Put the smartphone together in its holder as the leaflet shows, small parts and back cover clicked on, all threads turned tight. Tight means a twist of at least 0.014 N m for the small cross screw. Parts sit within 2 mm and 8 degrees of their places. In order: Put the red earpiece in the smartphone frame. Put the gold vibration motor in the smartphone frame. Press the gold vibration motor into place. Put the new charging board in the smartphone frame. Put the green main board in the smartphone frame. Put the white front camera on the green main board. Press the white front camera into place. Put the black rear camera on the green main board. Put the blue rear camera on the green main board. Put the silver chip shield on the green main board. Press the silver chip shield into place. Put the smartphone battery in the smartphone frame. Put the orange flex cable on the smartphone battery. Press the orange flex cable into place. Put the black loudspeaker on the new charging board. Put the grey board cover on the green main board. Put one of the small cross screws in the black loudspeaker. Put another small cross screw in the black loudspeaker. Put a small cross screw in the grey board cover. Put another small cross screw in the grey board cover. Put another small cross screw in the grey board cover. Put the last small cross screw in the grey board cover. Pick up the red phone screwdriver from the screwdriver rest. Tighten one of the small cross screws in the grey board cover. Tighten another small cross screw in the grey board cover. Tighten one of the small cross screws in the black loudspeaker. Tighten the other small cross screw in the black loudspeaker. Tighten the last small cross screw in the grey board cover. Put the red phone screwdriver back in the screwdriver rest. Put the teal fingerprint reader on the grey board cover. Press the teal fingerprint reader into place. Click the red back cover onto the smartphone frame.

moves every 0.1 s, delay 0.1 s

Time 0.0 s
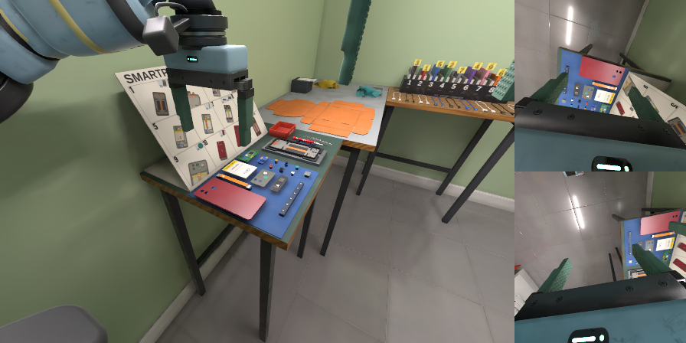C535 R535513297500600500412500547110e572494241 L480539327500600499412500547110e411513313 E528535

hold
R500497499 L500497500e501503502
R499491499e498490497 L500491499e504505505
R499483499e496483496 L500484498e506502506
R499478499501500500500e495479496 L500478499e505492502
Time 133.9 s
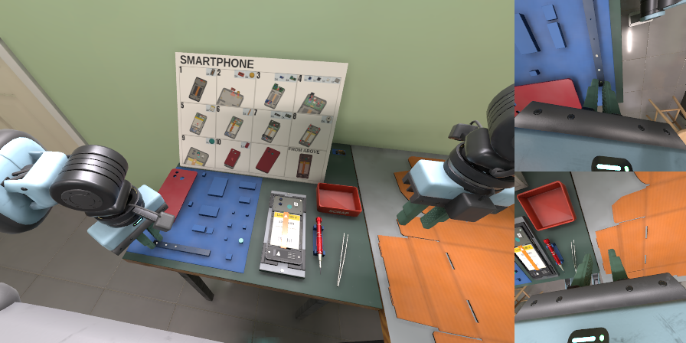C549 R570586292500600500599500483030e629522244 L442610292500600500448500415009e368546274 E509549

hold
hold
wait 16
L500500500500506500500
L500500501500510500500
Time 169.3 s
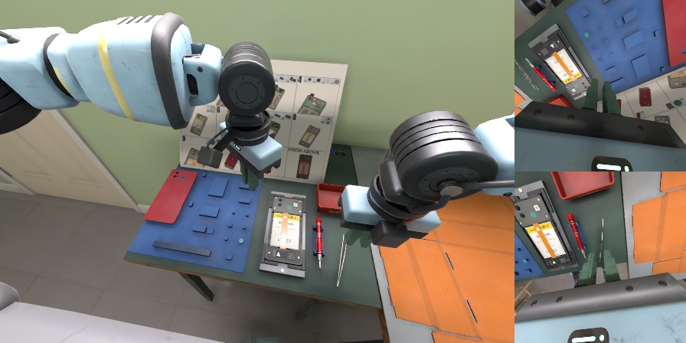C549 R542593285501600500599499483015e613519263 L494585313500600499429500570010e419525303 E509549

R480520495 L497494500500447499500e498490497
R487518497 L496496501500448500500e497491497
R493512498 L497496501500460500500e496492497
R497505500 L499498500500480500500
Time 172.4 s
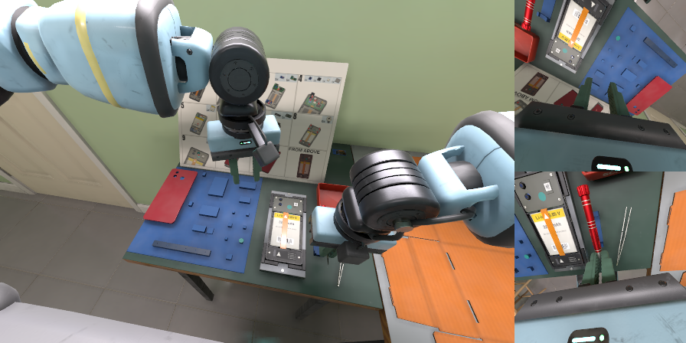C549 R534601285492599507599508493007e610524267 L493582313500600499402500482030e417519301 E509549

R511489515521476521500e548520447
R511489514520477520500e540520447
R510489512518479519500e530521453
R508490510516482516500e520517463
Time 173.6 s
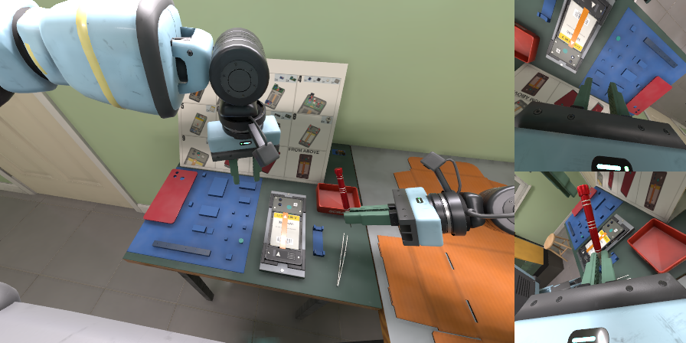C549 R542590298413544520539538584007e637556228 L492582313500600499402500482030e417519302 E509549

R498492504517481518500 L519499496
R498492503520478520500 L539498491
R498493502521476521500 L550497489
R497493501520477521500 L552496489e549496500
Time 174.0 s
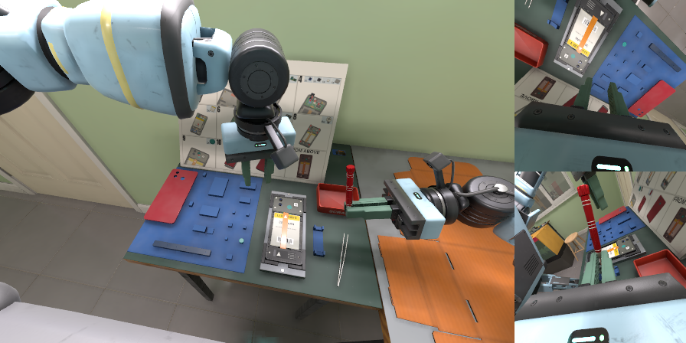C549 R542587299402520503507522597007e634566232 L501581311500600499402500482030e425519303 E509549

R486495499514484514500 L546497489
R474497498 L539497490
R471499498502499501500e492503511 L531497493500500499500
R475500497 L524498495
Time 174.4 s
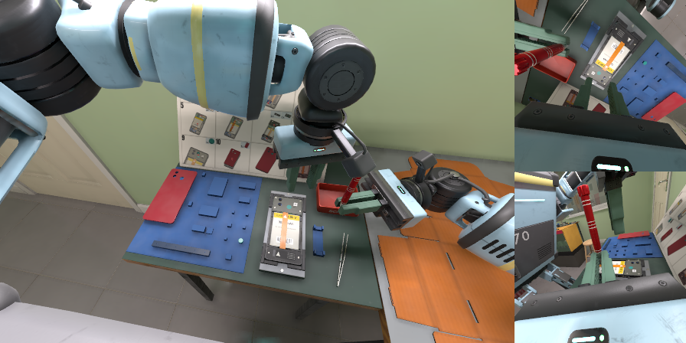C549 R534584299402500482482501598007e624576243 L522579306499600499402499482030e448518302 E509549

R484500498 L515499497
hold
hold
hold
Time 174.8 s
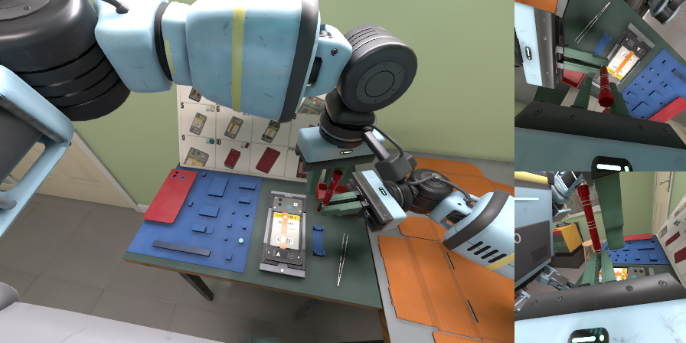C549 R529585299402500482482500598007e623577244 L528579305500600499402500482030e452519301 E509549

hold
L502500492
L503499483500500501500
L504500482
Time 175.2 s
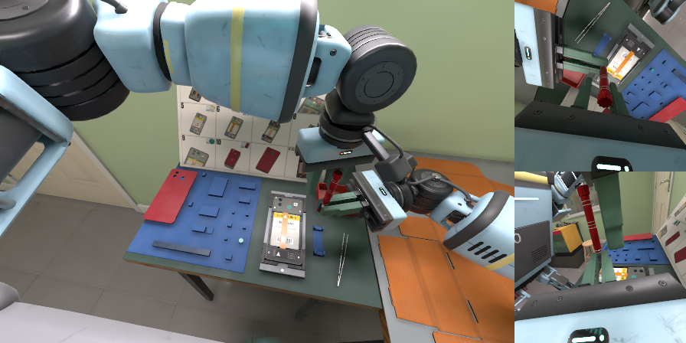C549 R529585298402500482482500598007e623577244 L528579303500600499402500482030e452518301 E509549

L503503487500500501500
R500500500 L501505493
L500506498e502498499
Le500497499
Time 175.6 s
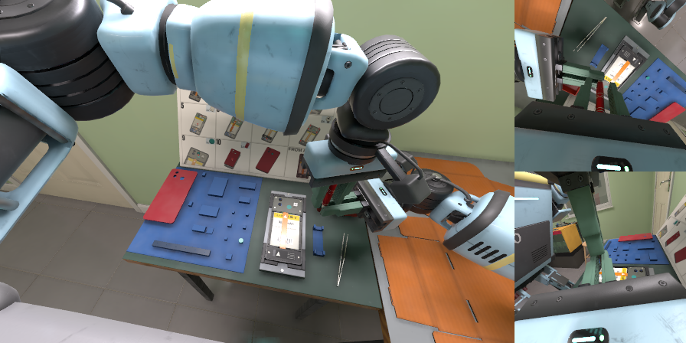C549 R529585298402500482482500598007e623577244 L529580298499600499402499482030e454518300 E509549

hold
hold
L500501500
L500502500
hold
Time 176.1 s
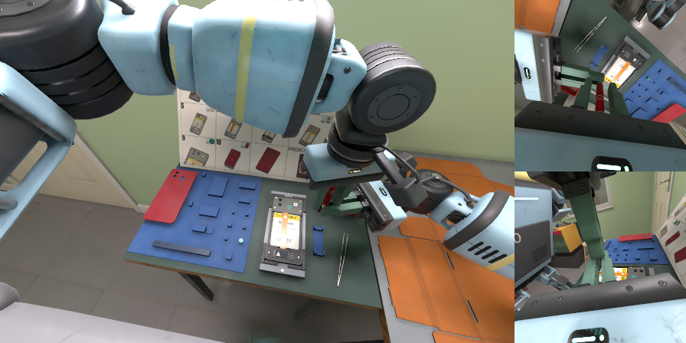C549 R529585298402500482482500598007e623577244 L529581298499600499402499482030e454518300 E509549

hold
L500501500500500500470
hold
hold
hold
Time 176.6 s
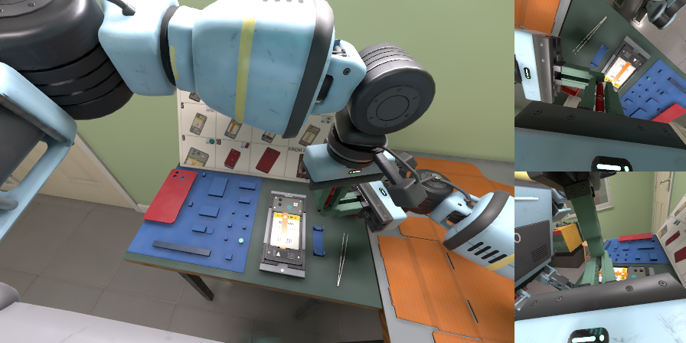C549 R529585298402500482482500598007e623577244 L529581298499600499402499482011e454518300 E509549

hold
hold
R500499500500500500513
hold
hold
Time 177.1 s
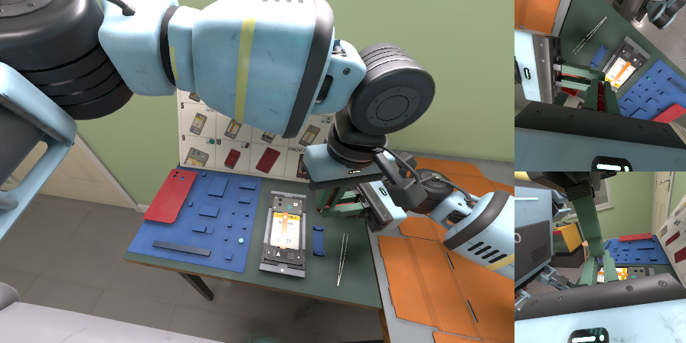C549 R529584298402500482482500598019e623577244 L529582298499600499402499482010e454518300 E509549

hold
R506501501
R518501503
R530500505
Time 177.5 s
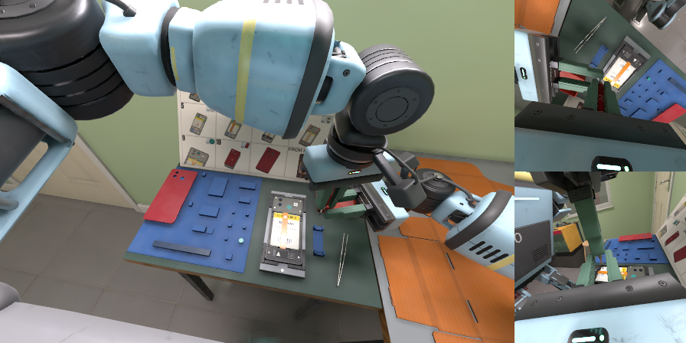C549 R532585299402500482482500598020e624576243 L529582298499600499402499482010e454518300 E509549

R537500507
R543500508
R549500509
R540500507
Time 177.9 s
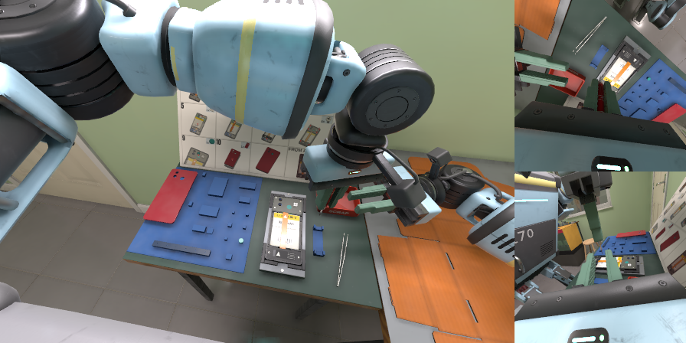C549 R548585302402500482482500598020e627574240 L529582298499600499402499482010e454518300 E509549

R520500504e503494499
hold
R499500500
hold
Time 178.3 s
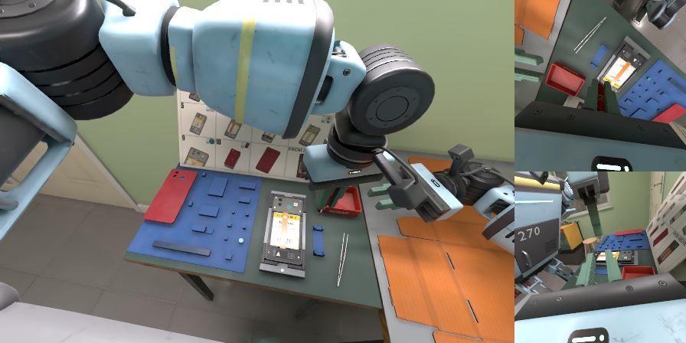C549 R556584303402500482482500598020e628572240 L529582298499600499402499482010e454518300 E509549

hold
L499501503500498500500
L498502507500496500500
L497507511500493500500
L497511515500491500500
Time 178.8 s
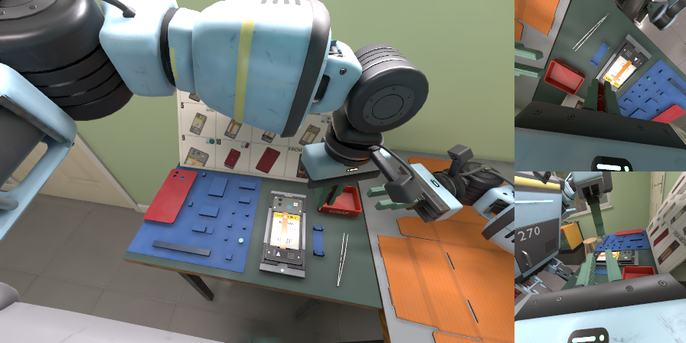C549 R556584303402500482482500598020e628572240 L529582300499600499403499478010e453518301 E509549

L496516520500488500500
L494519524500485499500
L494520525501484499500
L494519523500485499500
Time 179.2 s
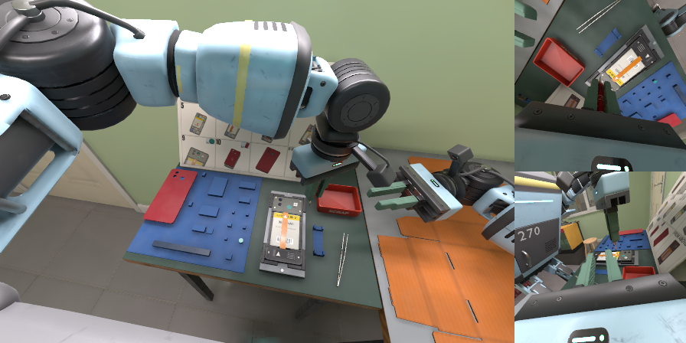C549 R556584303402500482482500598020e628572240 L527590309500600498409499459010e452522302 E509549

L495516519500488500500
L497513515500491500500
L499507508
L499503502
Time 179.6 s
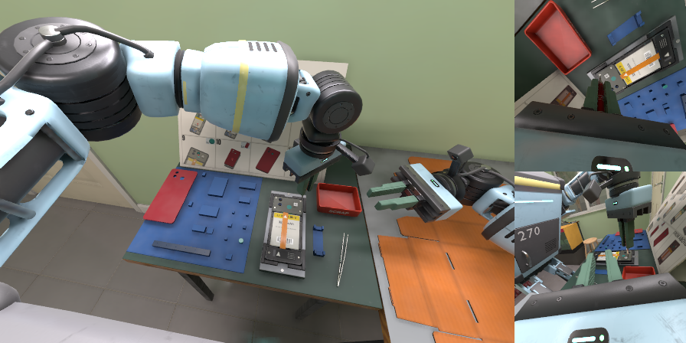C549 R556584303402500482482500598020e628572239 L525596317500600498417499444010e451527303 E509549

hold
hold
L500500500500499500500
hold
